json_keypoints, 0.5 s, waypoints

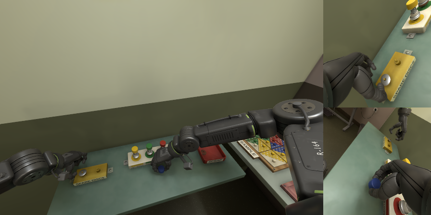R 427 -104 794, 0 -1 -100, 30 95 -1, 21, tips 13 23 104, 20 57 105, 5 57 105, -9 35 47, -18 34 43. L 504 217 817, 0 0 -100, -92 40 0, 23, tips 13 -14 90, 14 -64 92, 5 -37 62, -8 -34 55, -18 -33 50. Base. Camera 139 -23 1315, 80 -22 -56, -27 -96 0
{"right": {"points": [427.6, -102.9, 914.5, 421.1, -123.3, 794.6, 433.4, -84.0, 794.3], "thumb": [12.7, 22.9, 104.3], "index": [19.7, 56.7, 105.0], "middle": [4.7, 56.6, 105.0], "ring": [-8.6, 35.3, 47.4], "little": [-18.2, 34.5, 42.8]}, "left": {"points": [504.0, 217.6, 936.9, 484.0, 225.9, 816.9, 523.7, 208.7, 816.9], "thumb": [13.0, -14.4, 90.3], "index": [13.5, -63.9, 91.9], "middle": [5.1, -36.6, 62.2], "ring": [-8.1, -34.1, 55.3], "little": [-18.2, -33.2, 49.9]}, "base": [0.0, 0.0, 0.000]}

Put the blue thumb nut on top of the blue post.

{"right": {"points": [484.8, -160.7, 984.5, 485.2, -174.2, 864.5, 482.8, -147.7, 864.5], "thumb": [13.6, 35.1, 101.5], "index": [18.8, 50.5, 103.3], "middle": [5.5, 50.4, 102.9], "ring": [-7.9, 34.3, 48.4], "little": [-18.1, 35.2, 42.9]}, "left": {"points": [505.3, 217.4, 936.5, 484.5, 226.3, 816.6, 524.8, 209.3, 816.4], "thumb": [12.9, -13.8, 90.8], "middle": [5.1, -36.7, 61.7], "ring": [-8.1, -34.1, 55.4], "little": [-18.1, -33.2, 49.9]}, "base": [-0.2, -0.2, 0.000]}
